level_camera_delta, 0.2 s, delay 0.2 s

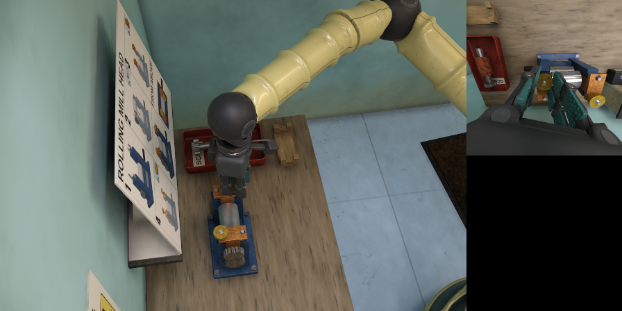R -30 941 549, 0 100 0, -20 0 -98, 25. Camera 1143, -3 84 55, 100 4 0

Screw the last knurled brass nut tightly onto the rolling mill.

R499501500500597500491
